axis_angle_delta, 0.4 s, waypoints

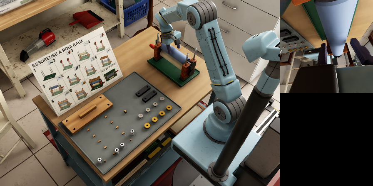R 515 -133 144, -34 2 -94, -4 -100 0, 57. Base. Camera -168 756 1168, 45 -43 -78, -69 -72 0

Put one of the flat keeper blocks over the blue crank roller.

position: -0.2 3.2 3.9; rotation: 0.02 -0.18 -0.98 14.5
